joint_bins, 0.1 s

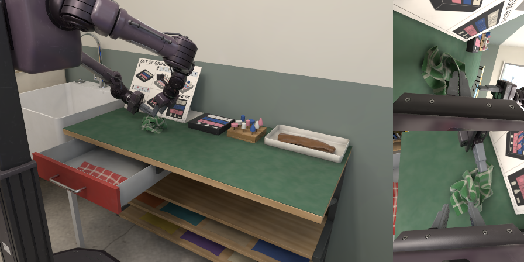R joints 61 32 -83 70 -53 9 32, 535 -51 921, 0 57 -82, 100 0 0, 40. L joints 53 12 -84 17 -33 56 113, 613 71 875, 19 -89 -41, 9 -40 91, 2. Torso joints 876. Base. Camera -479 -1009 1404, 75 54 -38, 59 -80 2

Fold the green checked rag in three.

128 128 128 128 128 128 128 92 128 129 129 129 126 126 127 0 128 128 128 128
